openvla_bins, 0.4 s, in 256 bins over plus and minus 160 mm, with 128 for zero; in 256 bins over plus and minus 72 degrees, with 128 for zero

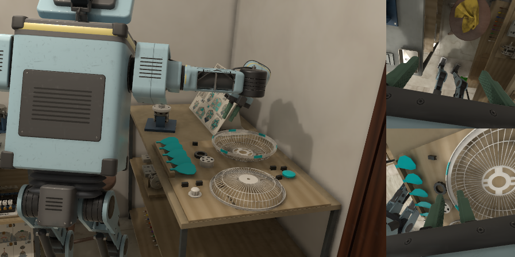R 151 -48 1725, -46 86 23, 85 35 40, 24. L -600 -206 1771, -7 93 37, 97 -3 24, 110. Base. Camera 754, 7 -93 -37

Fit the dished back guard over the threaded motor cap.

192 169 90 125 178 161 55 128 128 128 128 128 128 255 128 128 128
